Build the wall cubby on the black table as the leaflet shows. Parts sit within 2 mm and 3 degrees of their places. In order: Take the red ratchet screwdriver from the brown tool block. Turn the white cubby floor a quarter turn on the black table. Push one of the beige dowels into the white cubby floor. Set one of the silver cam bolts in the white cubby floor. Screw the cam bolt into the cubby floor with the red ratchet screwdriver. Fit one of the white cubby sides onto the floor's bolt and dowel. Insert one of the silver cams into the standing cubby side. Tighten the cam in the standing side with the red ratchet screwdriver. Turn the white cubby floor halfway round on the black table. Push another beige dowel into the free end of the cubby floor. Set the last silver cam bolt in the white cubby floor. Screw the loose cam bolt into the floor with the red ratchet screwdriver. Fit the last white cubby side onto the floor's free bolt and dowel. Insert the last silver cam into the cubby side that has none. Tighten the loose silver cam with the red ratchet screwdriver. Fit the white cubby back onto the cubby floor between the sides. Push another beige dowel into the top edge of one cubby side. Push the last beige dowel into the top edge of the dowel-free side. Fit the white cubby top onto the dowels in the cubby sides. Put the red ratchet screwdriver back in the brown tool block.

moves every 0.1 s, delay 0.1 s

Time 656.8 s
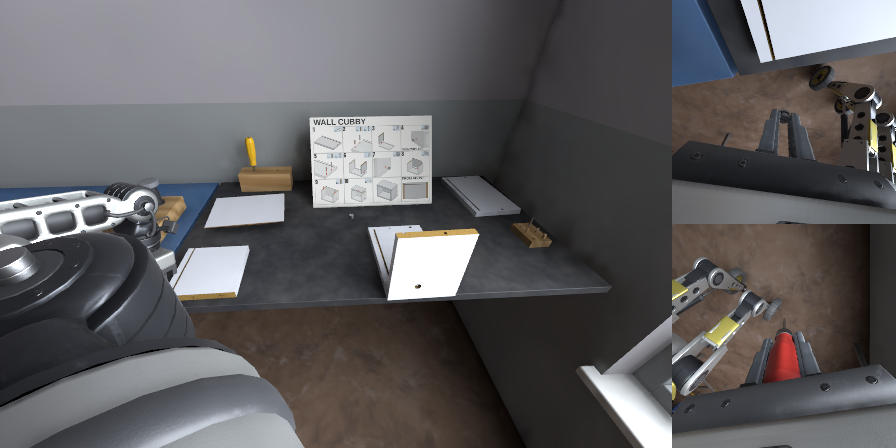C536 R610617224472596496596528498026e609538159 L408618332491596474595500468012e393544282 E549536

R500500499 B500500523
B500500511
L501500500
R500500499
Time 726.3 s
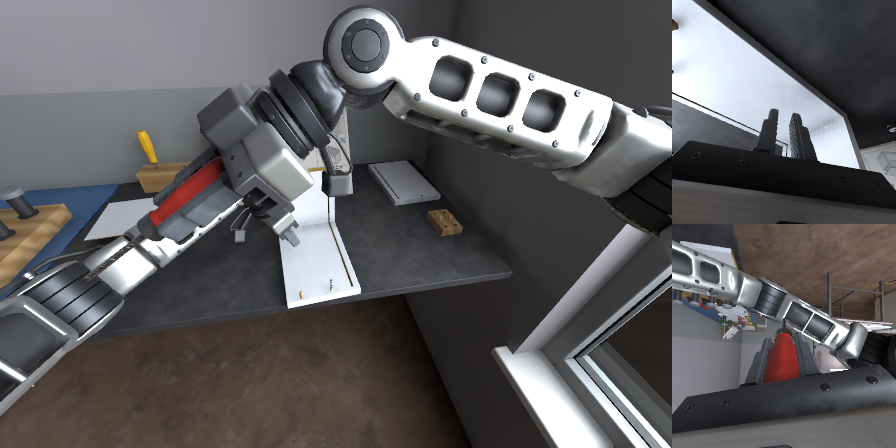C540 R462544297422555470551527418027e573534300 L474617369529593524435500576017e422574294 E503539

R525523523531473489500e491490501
R527525527530472488500e491491501
R529528530528471487500e491492501
R530531534527470486500
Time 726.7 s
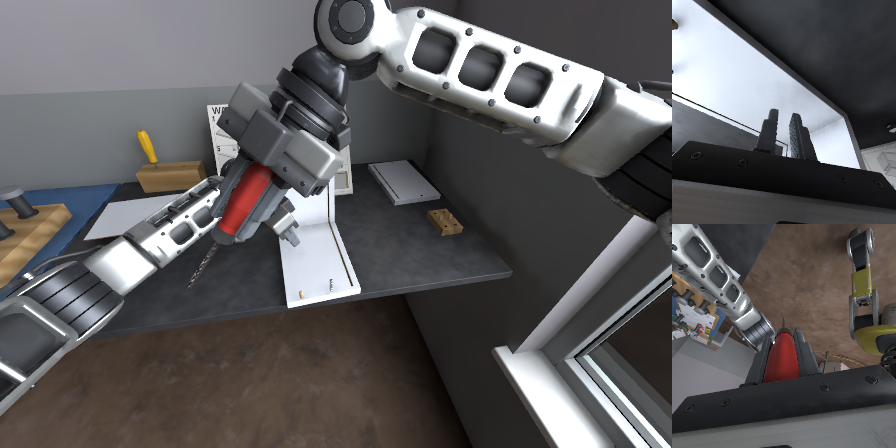C540 R473554307444579475581545462027e570530301 L474617369529593524435500576017e422574294 E503539

R531534537525469485500
R532536540523469483500
R532539542520469482500
R531540542517470481500e485500502
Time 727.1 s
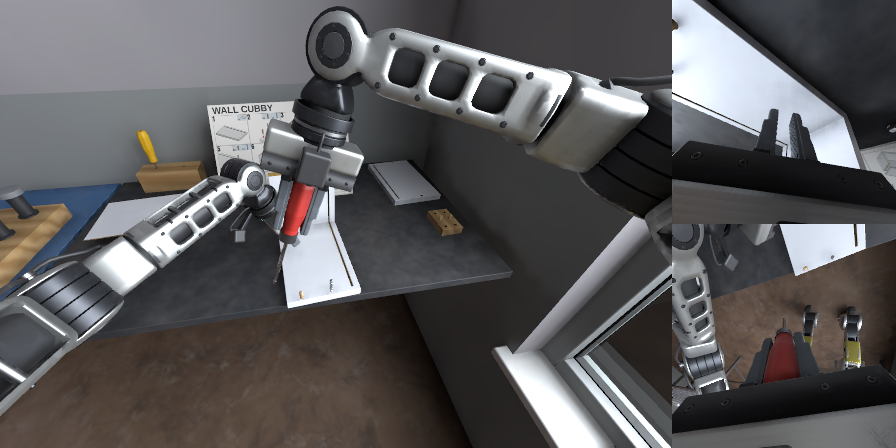C540 R486568323472595488594530517027e566529301 L474617369529593525435500576017e422574294 E503539

R525535536512475484500
R518526527509482488500
R509515514505490494500
R503505505502496498500
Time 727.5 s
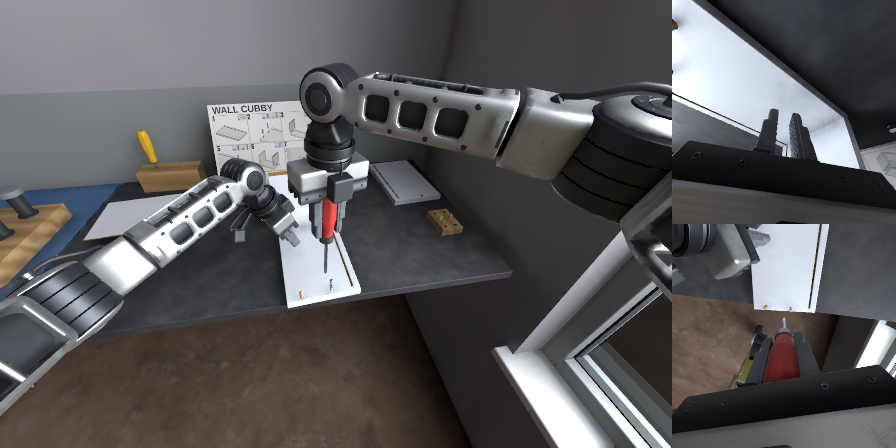C540 R496583338497600501585502553027e561531302 L474617369529593524435500576017e422574294 E503539

hold
hold
hold
hold
R500504499 L500510500
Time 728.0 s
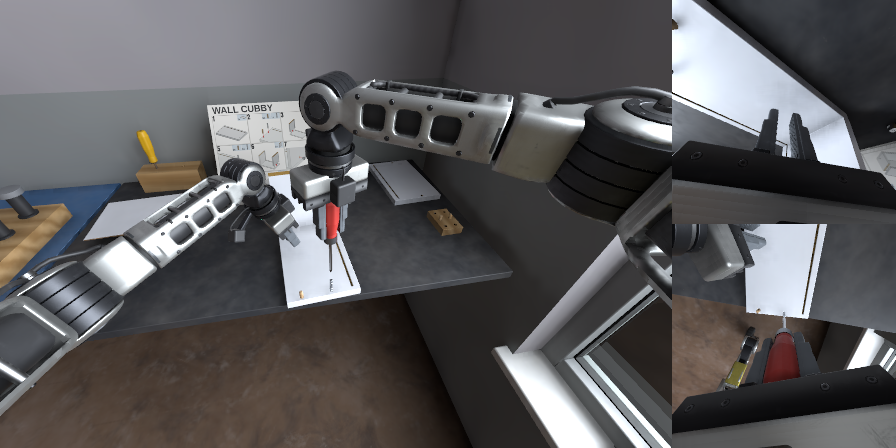C540 R497584339499600502583500556027e560531302 L474616369529593525435500576017e422574294 E503539

R500508499 L500520499
R500510499 L500521499
R500509499 L501515500
L501512500
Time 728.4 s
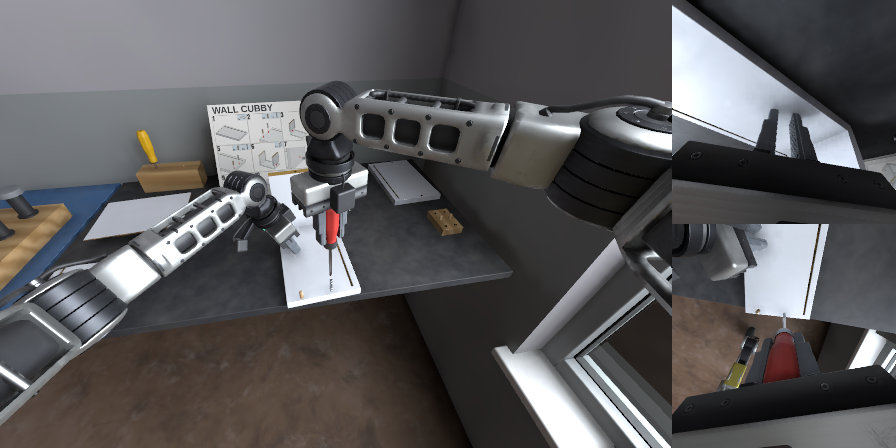C540 R497587339499600502583500556027e561532302 L474623369529593525435500576017e423576293 E503539

L500512499
L500513499
hold
hold
R500501502
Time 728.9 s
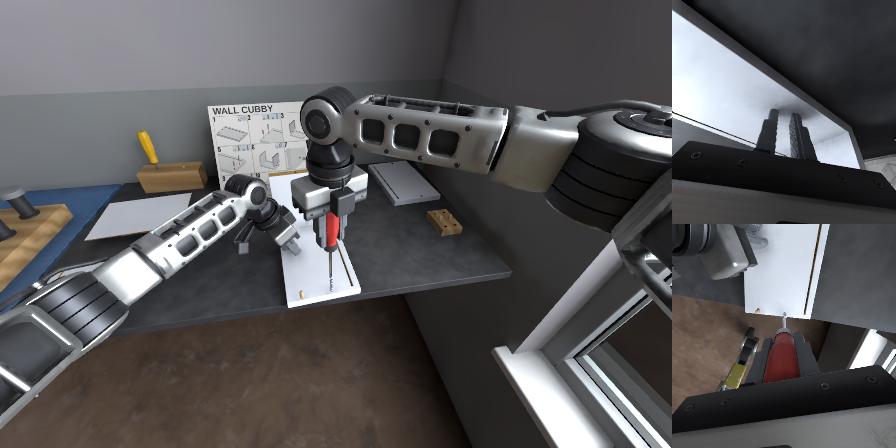C540 R497588339499600503583500556027e561533303 L474624370529592526435499576016e423577293 E503539

hold
R500502503
hold
R500501503
hold
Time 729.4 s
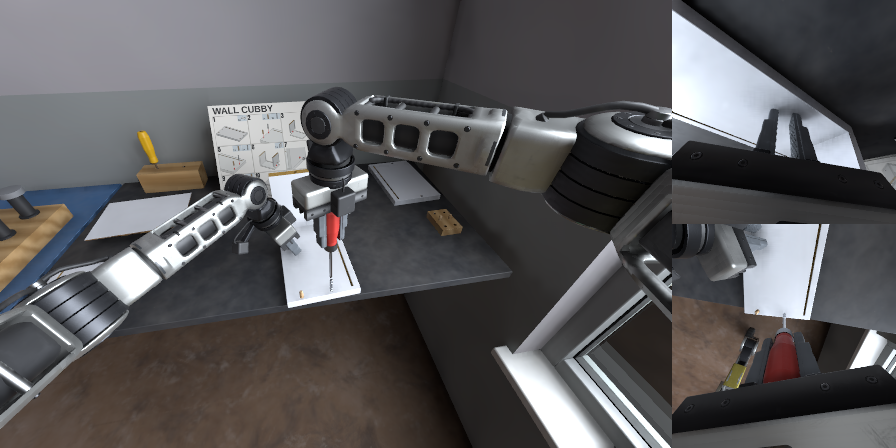C540 R497588340499600503583500556027e561534303 L474624370529592526435499576016e423577293 E503539

hold
R500504501
R500507501
R500508501
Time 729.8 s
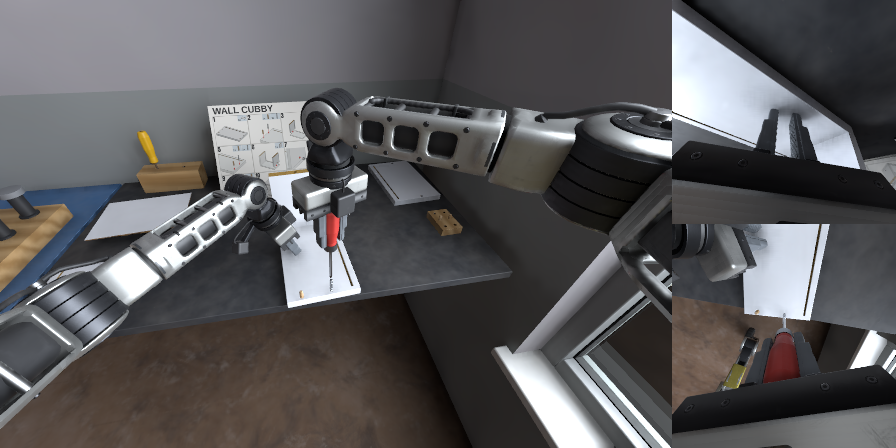C540 R497589340498600503583500556027e560534303 L474624370529592526435499576016e423577293 E503539

R500507501
R500507501
hold
hold
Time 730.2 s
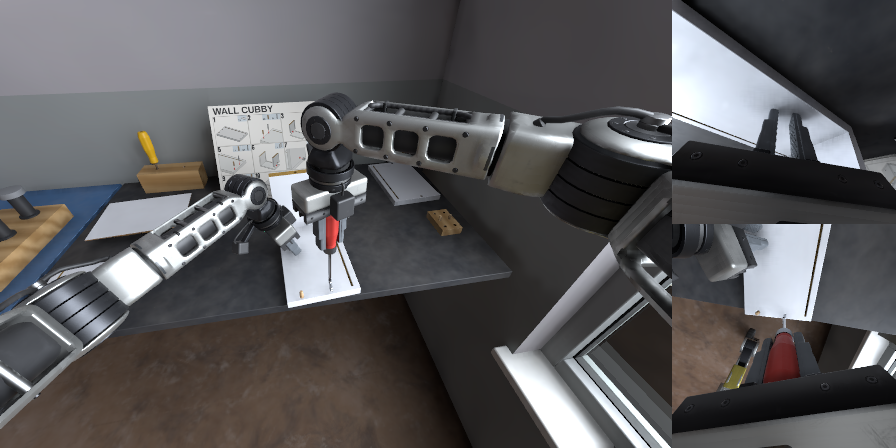C540 R497590340498600503583500556027e561535303 L474624370529592526435499576016e423577293 E503539

hold
R502507502499525499500
R502507502499549499500e497499500
R502507501499559499500e497498500
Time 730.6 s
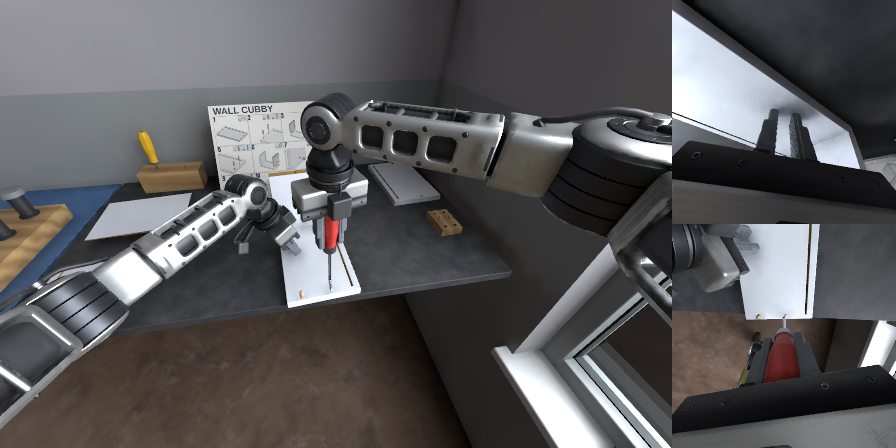C540 R497590340498600503594500535027e561535303 L474624370529592526435499576016e423577293 E503539

R502507501499560499500e497500500
R502507500498561500500e498501500
R501508500498561500500e496499500
R501507500498561499500
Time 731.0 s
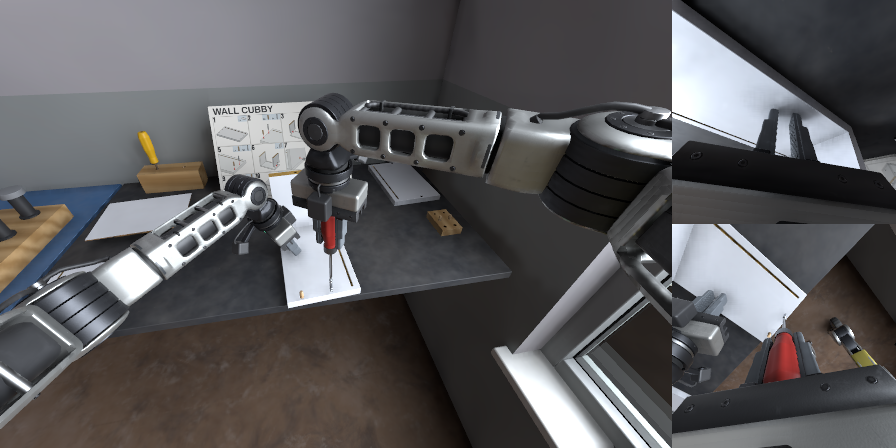C540 R497590340500600503587501451027e560533303 L474624370529592526435499576016e423577293 E503539

R501506501499561499500
R501506501499561500500
R500506501499561500500e497499500
R501506501499561500500
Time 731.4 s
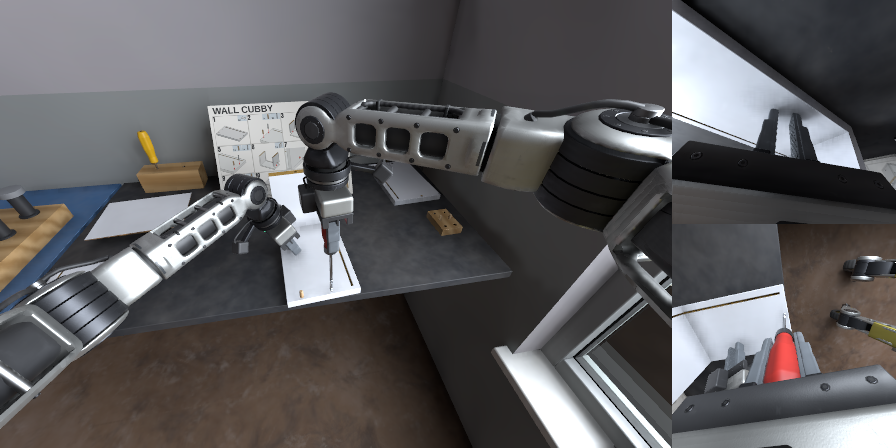C540 R497590339502600501518501402027e558533303 L474624370529592526435499576016e423577293 E503539

R501506501499561500500
R501506501499561500500
R500506501499562500500e499498500
R500506501499562500500
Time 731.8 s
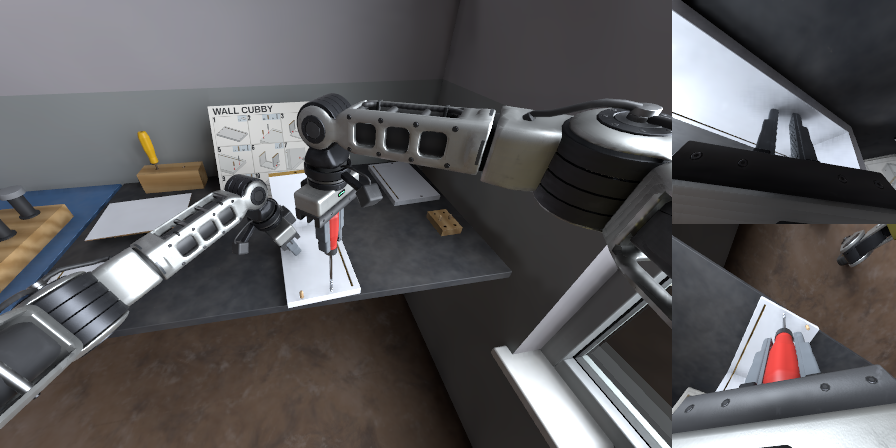C540 R497590339501600499436500423027e558533303 L474624370529592526435499576016e423577293 E503539

R500506501499561500500
R500506501499561500500
R500506501499561500500e501499500
R499506501499561500500e502497499
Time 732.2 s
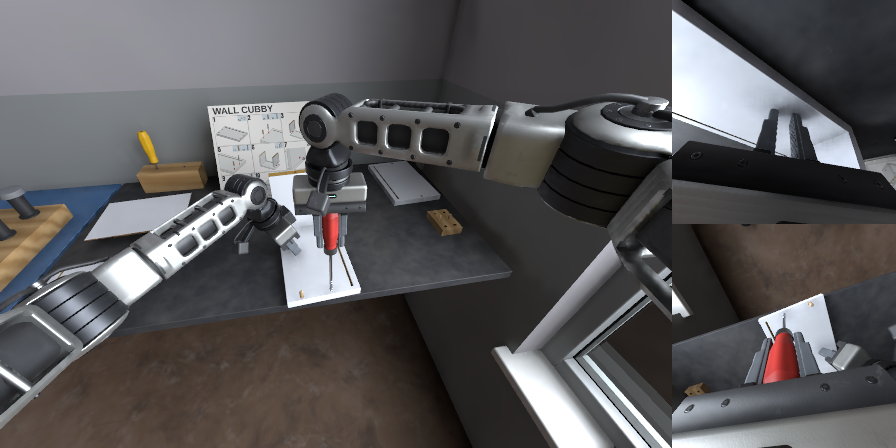C540 R497590339500600499400500501027e558532303 L474624370529592526435499576016e423577293 E503539

R500506501499561500500e502499500
R500506501499561501500e503498500
R500506501499562501500e502497500
R500506501499562501500e502497500
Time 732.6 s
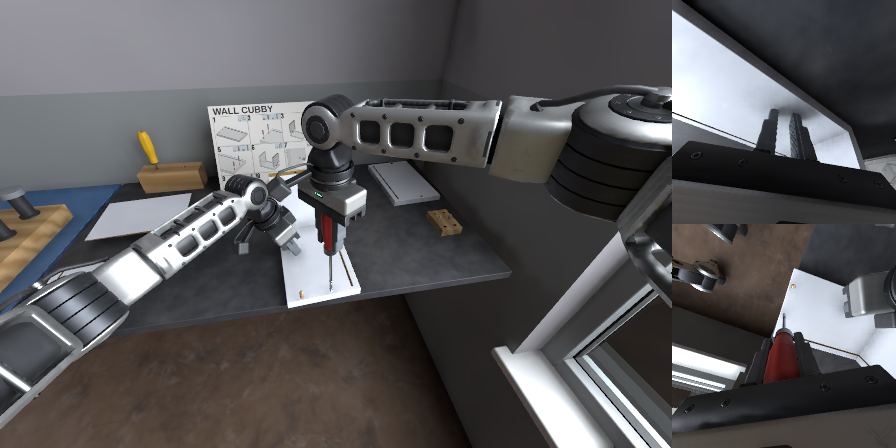C540 R497591339498600499437499577027e559530302 L474624370529592526435499576016e423577293 E503539

R499506502499553501500e503498499
R499506501499512501500e501501500
R499506501499468500500
R499506501499445500500
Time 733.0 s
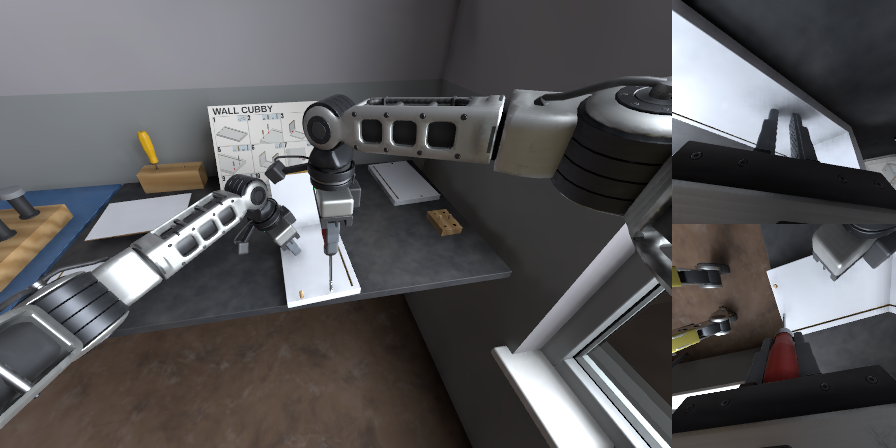C540 R497591340498600500474500596027e559528302 L474624370529592526435499576016e423577293 E503539

R500506501499440501500
R500506500499439501500e499506501
R500506500499439500500e499504500
R500506500499439500500e497505501
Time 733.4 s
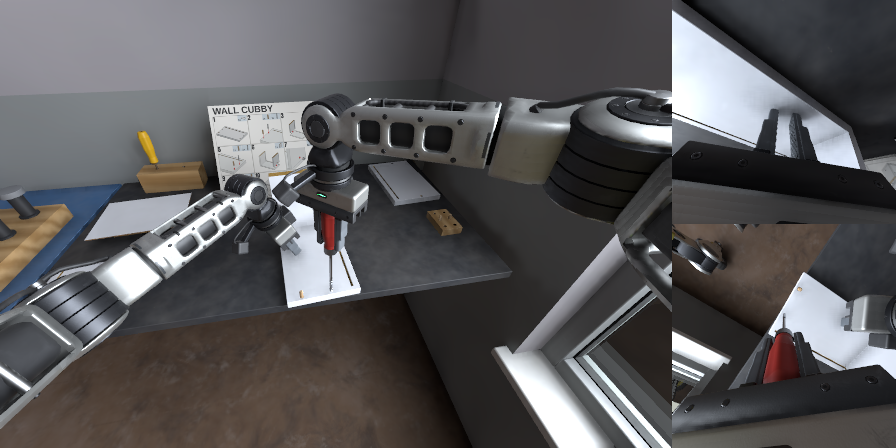C540 R497590339499600499410500543027e559530302 L473624370529592526435499576016e423577293 E503539

R500506501499439500500e497505501
R500506501499439500500e497505501
R500506500499439499500e497505501
R501506500499439499500e498505501
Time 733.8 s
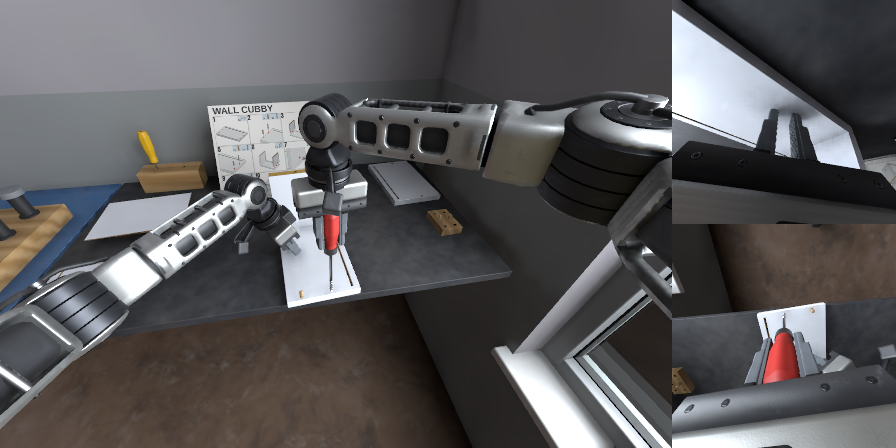C540 R497590339501600499409500458027e558531303 L474624370529592526435499576016e423577293 E503539

R501506501499439499500e500504500
R501506501499439499500e501505500
R501506501499439499500e501503500
R501506502499439499500e501503500
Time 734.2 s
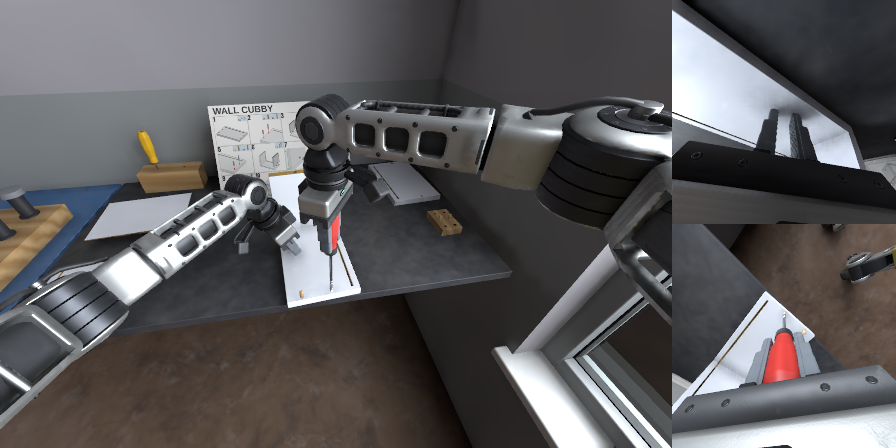C540 R497590339502600501475501403027e558532303 L474624370529592526435499576016e423577293 E503539

R501506502499439499500e502504500
R501506502499439499500e502504500
R501506502500439499500e503503500
R501506502500439499500e504505500
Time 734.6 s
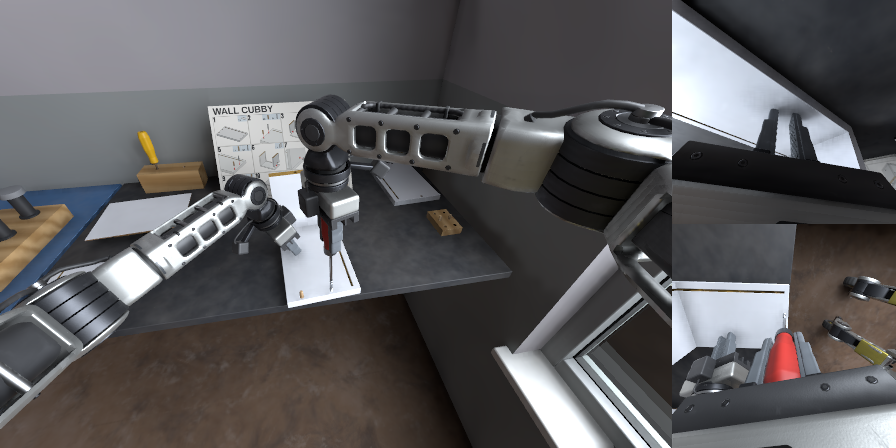C540 R497591339502600502558501419027e558533303 L474624370529592526435499576016e423577293 E503539

R501506502500439500500e503504501
R501506503499439500500e503503500
R500506502500439499500e502503500
R500506502500439500500e503504500
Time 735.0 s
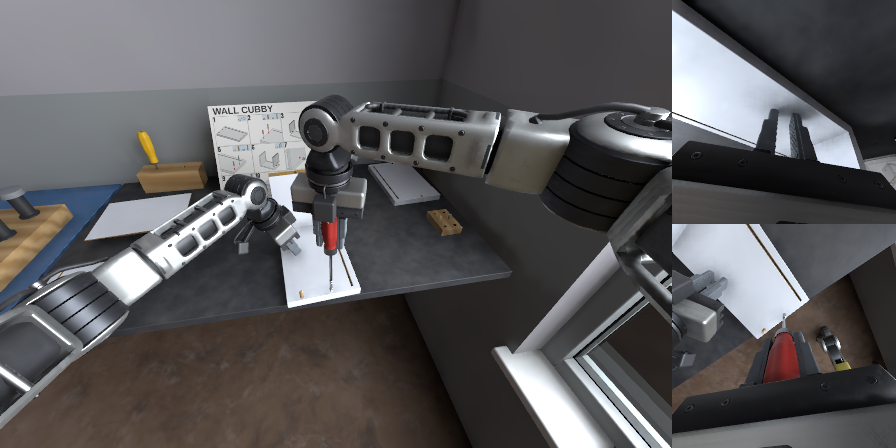C540 R497591340500600503598500482027e560534303 L474624370529592526435499576016e423577293 E503539

R500506502500443500500
R500506502500463500500
R500506502500485500500
hold
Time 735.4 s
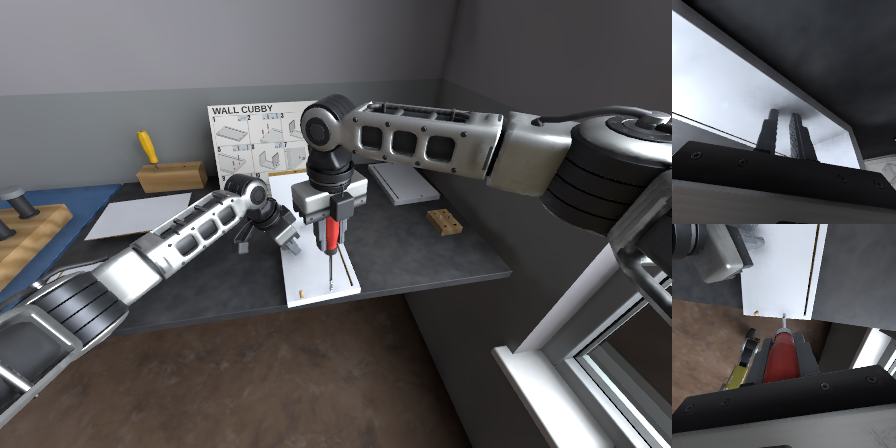C540 R497590339499600502584500555026e560534303 L474624370529592526435499576016e423577293 E503539

hold
R500506502500524500500
R500507502500549500500
R500507502500560500500e498499500
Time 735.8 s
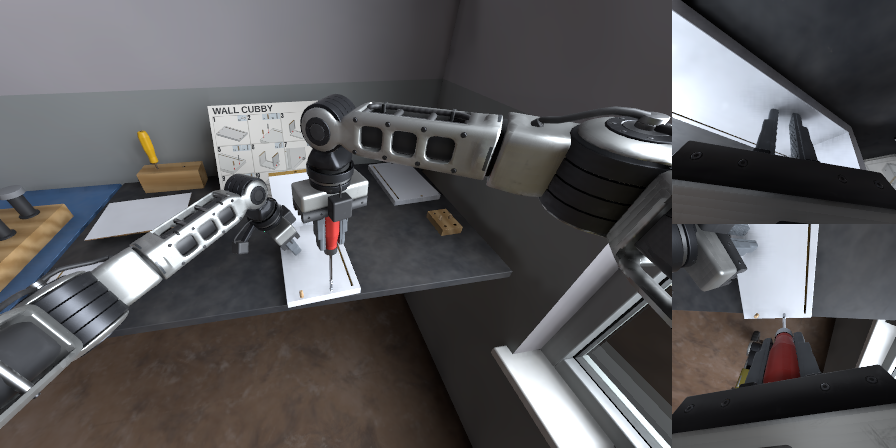C540 R497590340499600502594500535026e560535303 L474624370529592526435499576016e423577293 E503539

R501507502500561500500e498497500
R501507502500561500500e498498500
R501507502500561500500
R501507502500561500500
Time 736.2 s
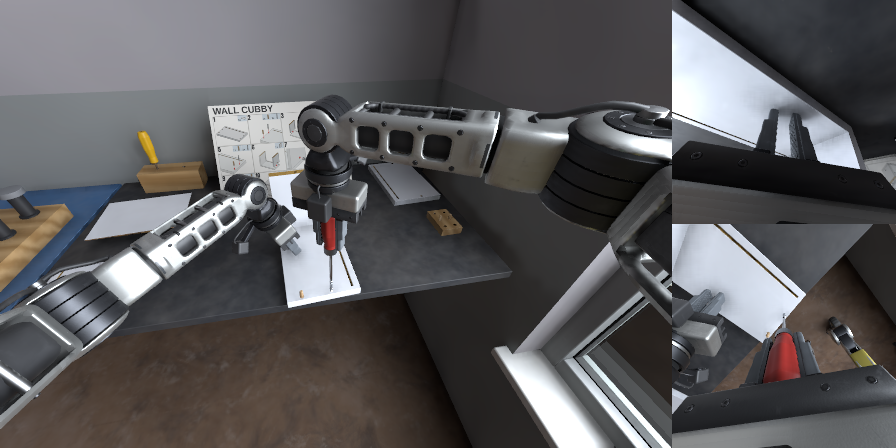C540 R497591339501600503592500461026e559533303 L474624370529592526435499576016e423577293 E503539

R501507502500562500500
R501507502499562500500e497499500
R501507501499562500500
R501507501499561499500
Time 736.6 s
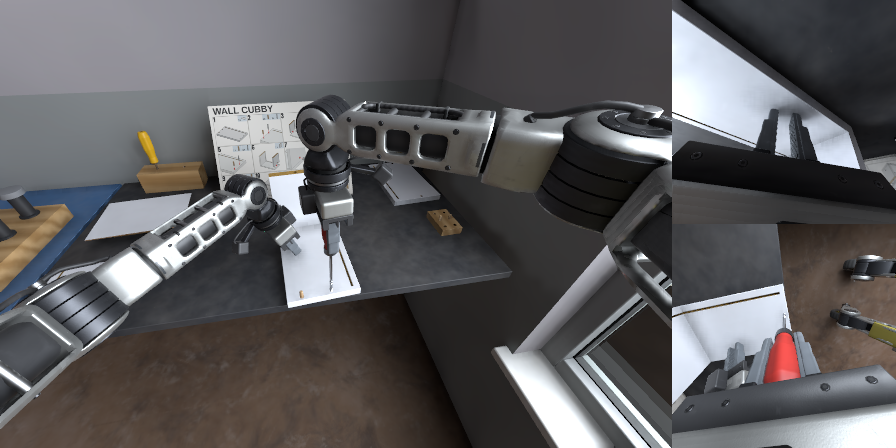C540 R497591340502600501518501402026e558533303 L474624370529592526435499576016e423577293 E503539

R501507501499561499500
R501507501499561500500e500501500
R500507501499562500500e499498500
R500507501499562500500e500500500
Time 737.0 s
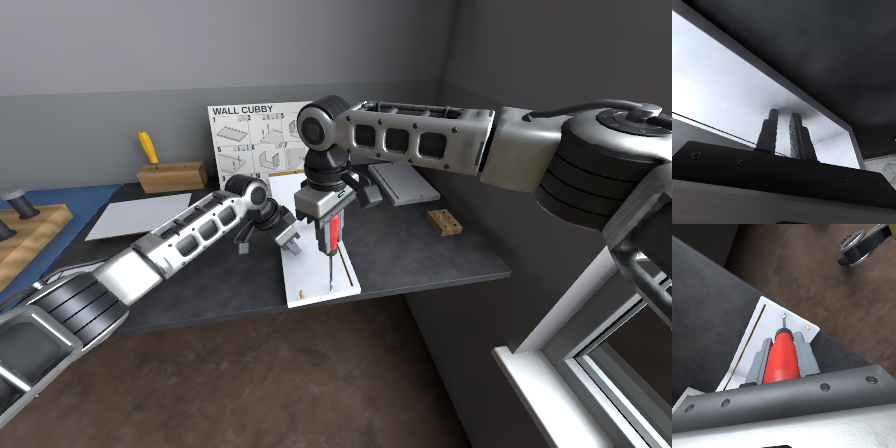C540 R497591339501600499436500423026e558533303 L474624370529592526435499576016e423577293 E503539

R500507501499561500500e501501500
R500507501499561500500e501500500
R500507501499562500500e501499500
R500507501499562500500e502500500
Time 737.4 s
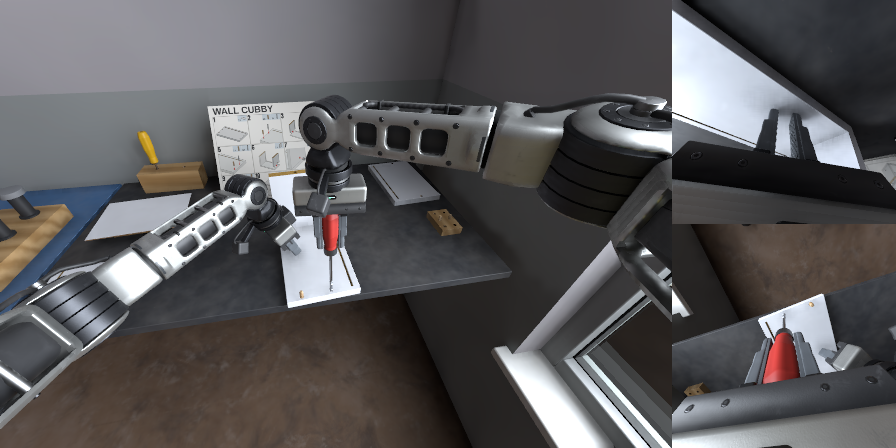C540 R497591339500600498400500501026e558532303 L474624370529592526435499576016e423577293 E503539

R500507501499561501500e504501500
R500507501499561501500e503499500
R499507501499562501500e502498500
R499507501499562501500e502498500
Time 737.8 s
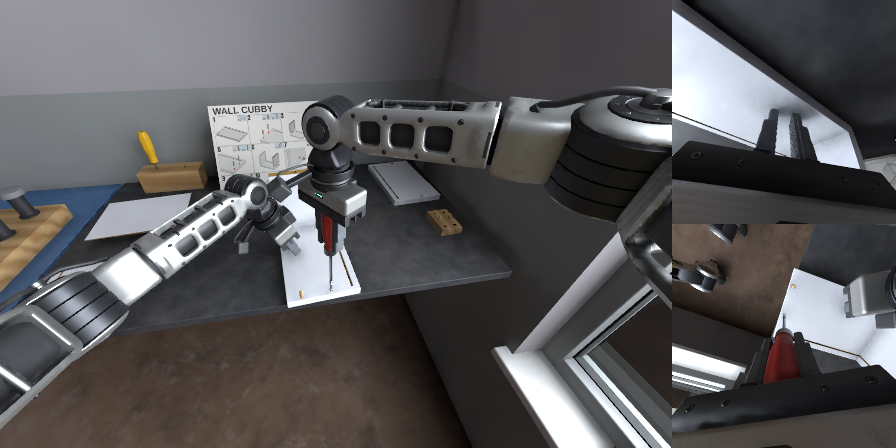C540 R497591340498600499437500577026e559530302 L473624370529592526435499576016e423577293 E503539

R499507501499553501500e502500500
R499507501499512501500e502503500
R499507501499469501500e499504501
R499507501499446501500
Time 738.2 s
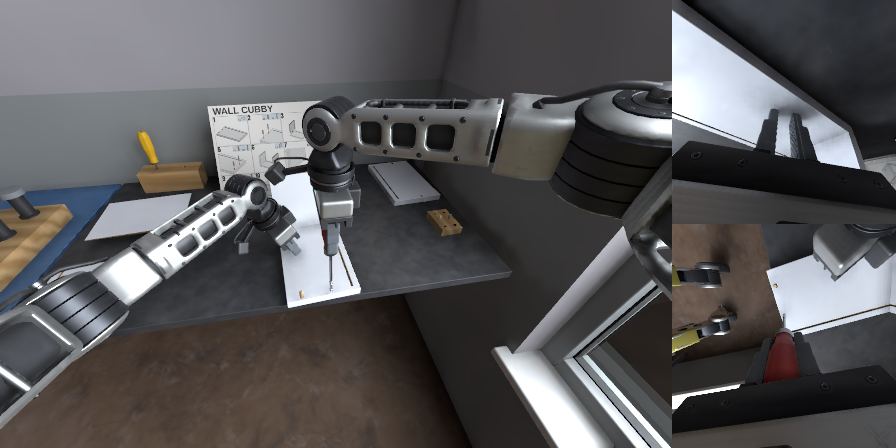C540 R497591339498600500473500596026e559529302 L474624370529592526435499576016e423577293 E503539

R499507501499440500500
R500507500499438500500
R500507500499438501500e499506501
R500507500499439501500e499505501
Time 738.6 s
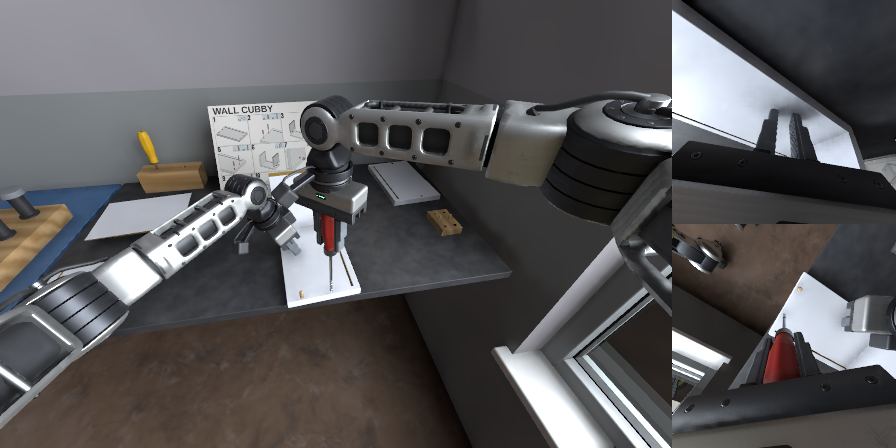C540 R497591339499600499410500543026e558531303 L474624370529592526435499576016e423577293 E503539

R500507501499439500500e497505501
R500507501499439500500e497505501
R501507501499439500500e499506501
R501507500499439499500e498505501
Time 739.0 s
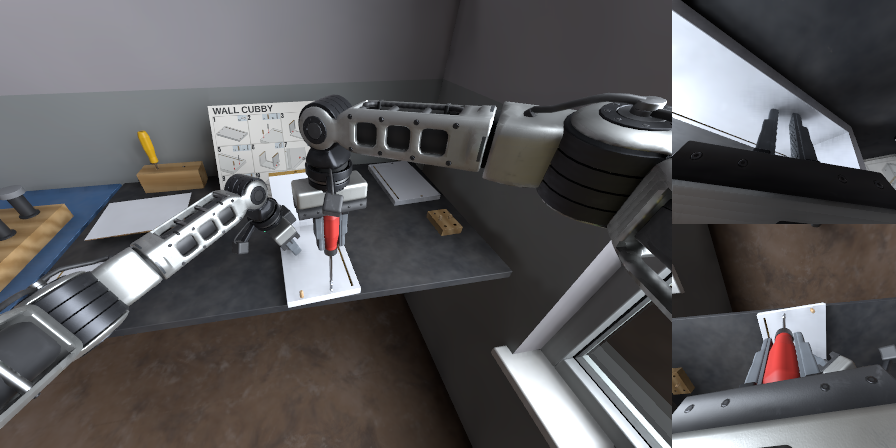C540 R497591340501600499409500458026e558532303 L474624370529592526435499576016e423577293 E503539

R501507501499439499500e500506500
R501507501499439499500e498504501
R501507501499439499500e501504500
R501507501499439499500e501504500
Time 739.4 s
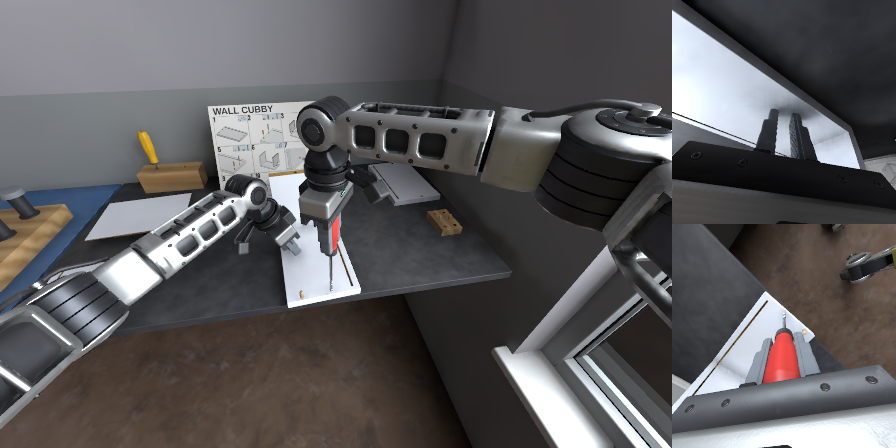C540 R497591339502600500464500407026e558533303 L474624370529592526435499576016e423577293 E503539

R501507502499439499500e501503500
R501507502499439499500e502505500
R501507502500439499500e503503500
R501507502500439500500
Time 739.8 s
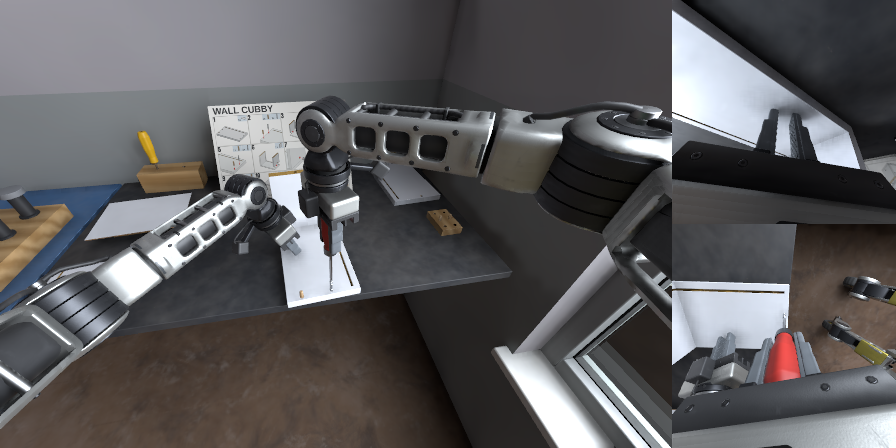C540 R497591340502600501549500413026e558533303 L474624370529592526435499576016e423577293 E503539

R501507502500439500500
R501507502500439499500
R500507502500439499500e502503500
R500507503500439500500e503503500
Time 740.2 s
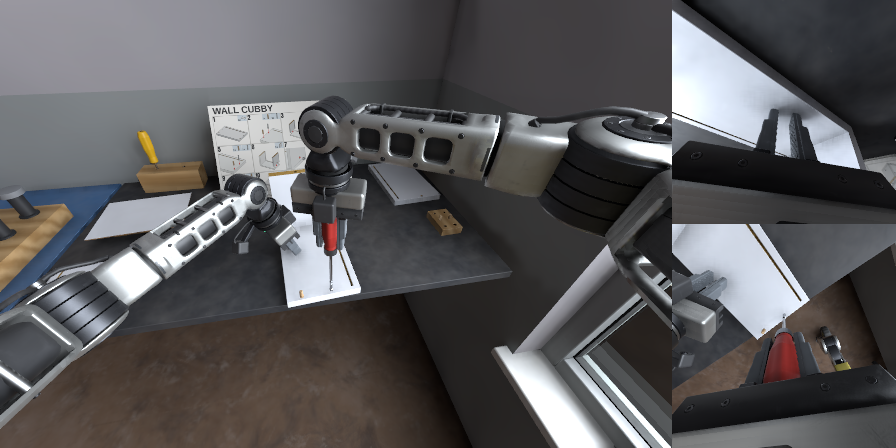C540 R497591339500600503598500482027e560535303 L474624370529592526435499576016e423577293 E503539

R500507503500443500500e502502500
R500507502500463500500e502504500
R500507502500485500500e502505500
Re502504500
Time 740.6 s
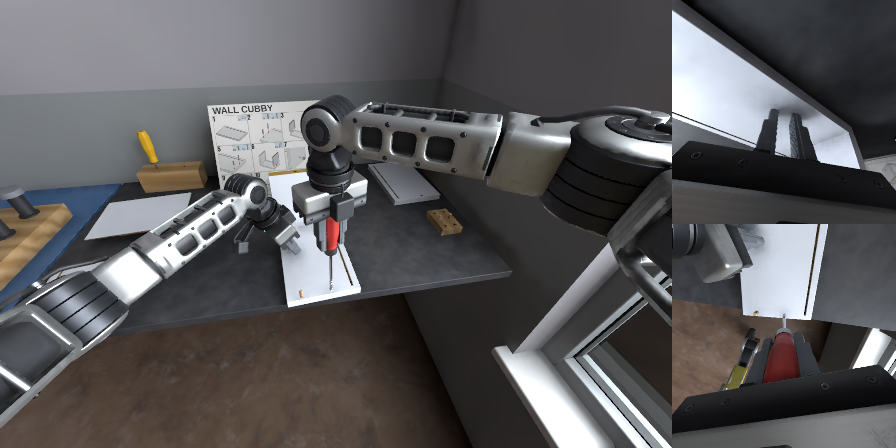C540 R497591339499600502584500555026e560535303 L474624370529592526435499576016e423577293 E503539

hold
R500507502500504500500
R500507502500524500500
R500507502500546500500e499501500
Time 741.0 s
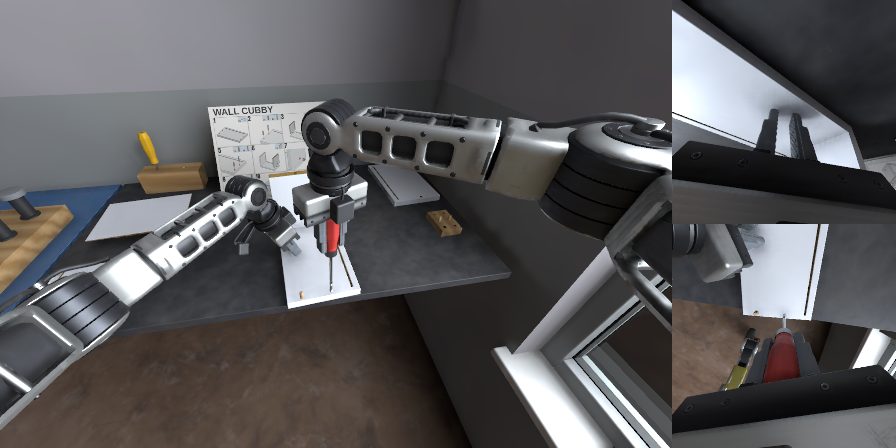C540 R497592340499600502586500551026e560536303 L474624370529592526435499576016e423577293 E503539

R500507502500558500500e498499500
R501507502500561500500e498499500
R501507502500562500500e498500500
R501507502500562500500e498501500
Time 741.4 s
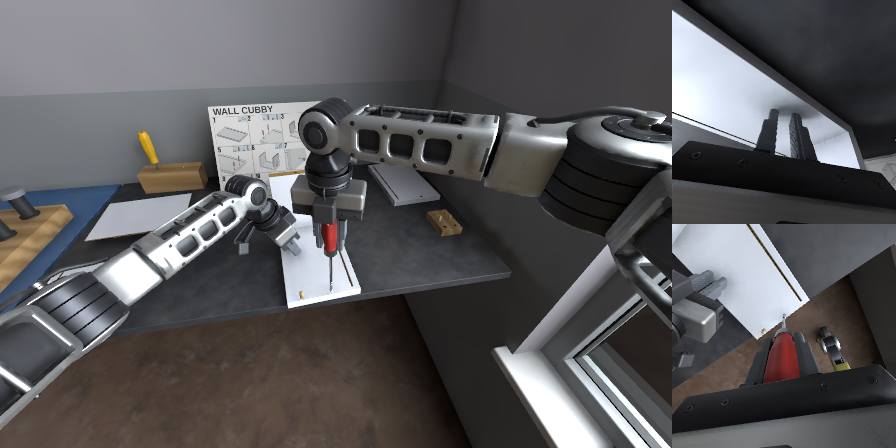C540 R497591340500600503596500472026e560534303 L474624370529592526435499576016e423577293 E503539

R501507502500562500500e498500500
R501507502500561500500e498500500
R501507502499561500500e498502500
R501507502499562500500e496502501
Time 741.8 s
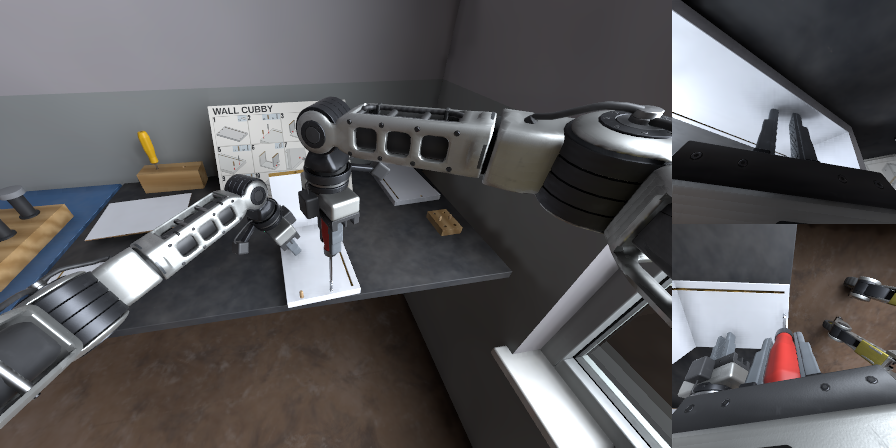C540 R497591339502600502540501408026e559533303 L474624370529592526435499576016e423577293 E503539

R501507501499562499500e497501500
R501507501499562499500e498501500
R501507501499562500500e500501500
R501507501499562500500e500500500
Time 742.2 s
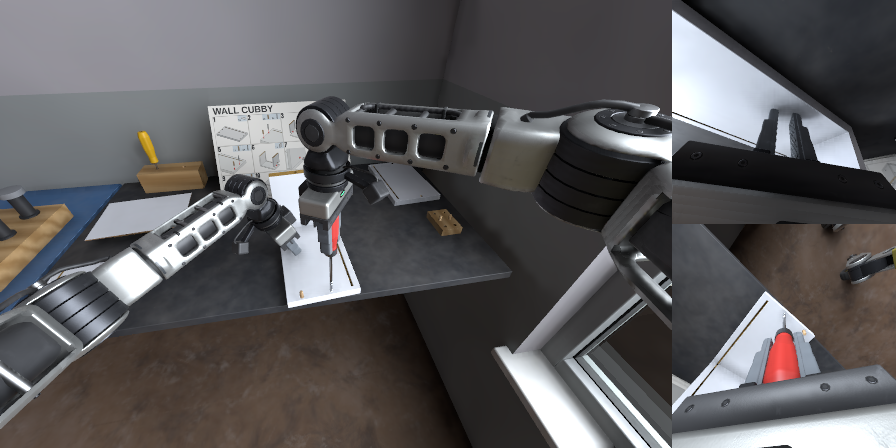C540 R497591339502600500454500411026e558533303 L474624370529592526435499576016e423577293 E503539

R500507501499562500500
R500507501499561500500
R500507501499561500500
R500507501499562500500e501498500
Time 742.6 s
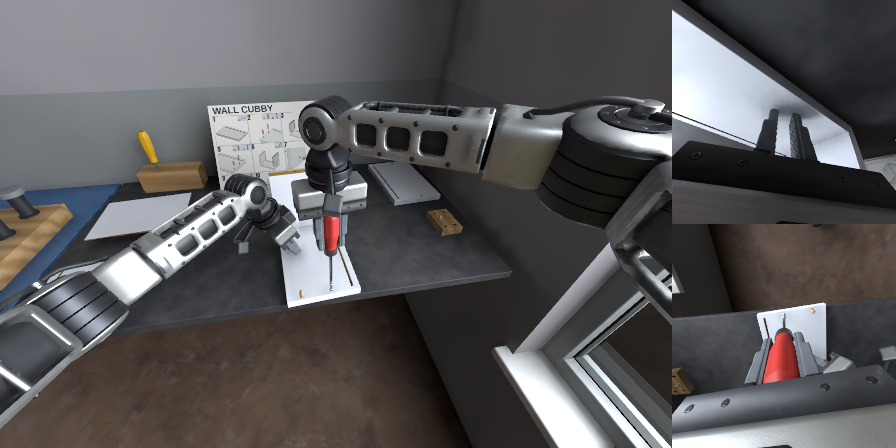C540 R497591339500600499402500478026e558532303 L474624370529592526435499576016e423577293 E503539

R500507501499562500500
R500507501499562500500
R500507501499562501500
R500507501499562501500e503498500
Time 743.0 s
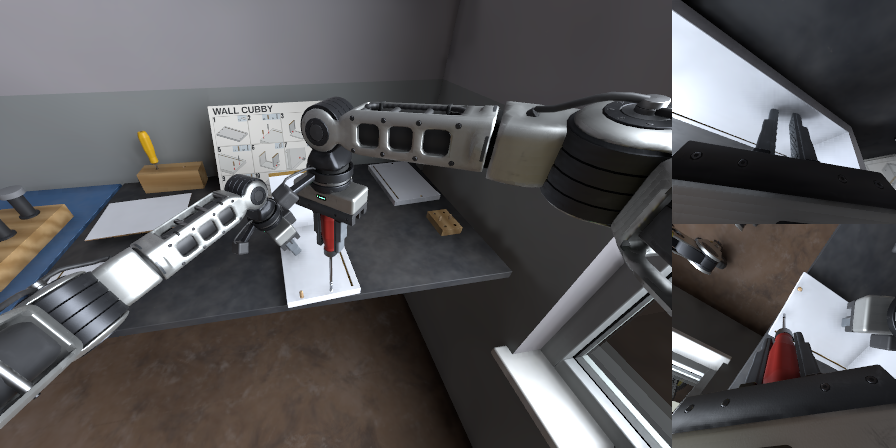C540 R497591339499600499421500562026e559531303 L474624370529592526435499576016e423577293 E503539

R499507501499562501500e501496500
R499507502499553500500e501498499
R499507501499513500500e500503500
R499507501499469501500e499505501
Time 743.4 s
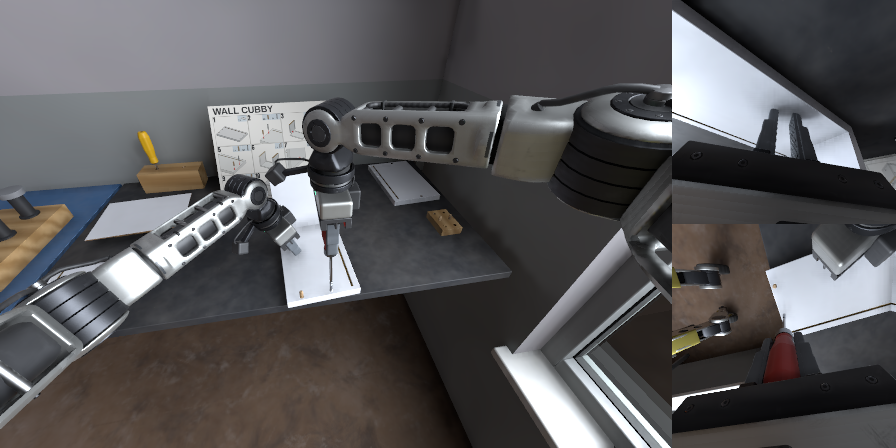C540 R497591340498600500485500599026e559529302 L474624370529592526435499576016e423577293 E503539

R500507501499445501500e500507501
R500507501499440501500e500509501
R500507500499439500500e498508501
R500507500499439500500e499506500
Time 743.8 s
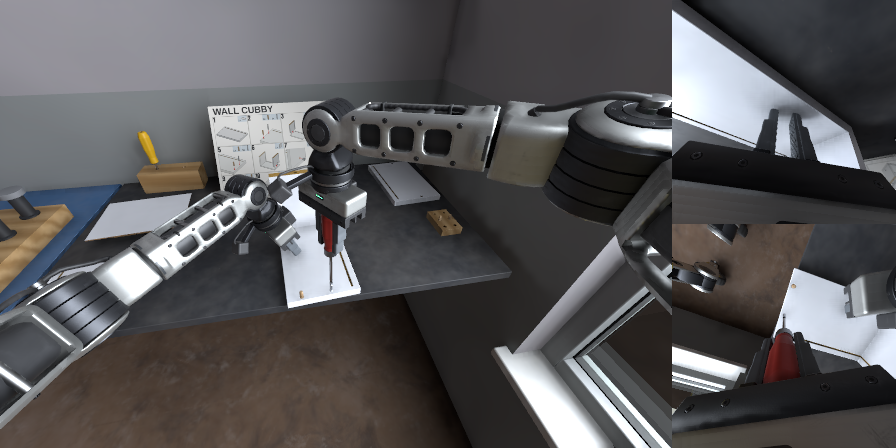C540 R497592340498600499429500570026e559531303 L474624370529592526435499576016e423577293 E503539

R500507500499439500500e497505501
R500507500499439500500e498507501
R500507501499439500500e497505501
R501507501499438500500e498504501
